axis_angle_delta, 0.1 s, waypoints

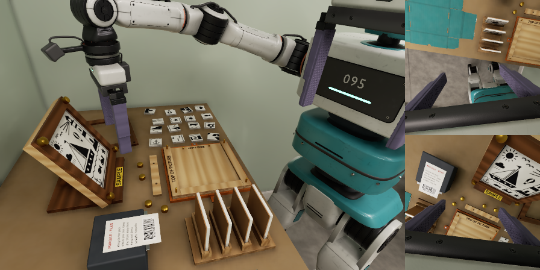R 622 -245 1088, -1 1 -100, 0 -100 -1, 128. L 358 105 1237, 0 0 -100, 0 -100 0, 128. Base. Camera 708 259 1391, -46 -71 -53, -85 52 5

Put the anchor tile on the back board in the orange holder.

right position: -0.5 -0.6 -1.5; rotation: -0.48 -0.87 0.12 0.6
left position: 0.0 0.0 0.0
base: 0.0 0.0 0.0
